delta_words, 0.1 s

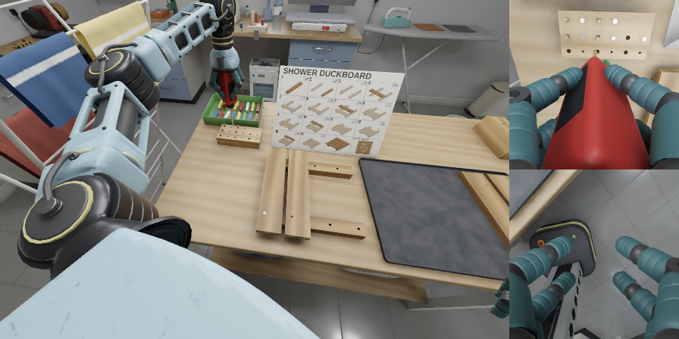R 457 404 -3, 0 100 0, 66 1 -75, 35, tips 19 -26 131, 19 26 131, -19 26 131, -19 -26 131. L -89 329 595, 1 100 -2, 99 -1 -15, 15, tips 21 15 129, 19 -16 130, -19 -15 129, -19 18 130. Base. Head 37 52. Camera 555, 0 78 62, 100 0 0

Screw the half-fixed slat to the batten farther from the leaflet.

R right 0 tipaway 0 close 1i500500500m500500500r500500500 L left 21 down 13 away 13 tipaway 0 close 15t497470482i500544466m500543468r500454464 B500500500
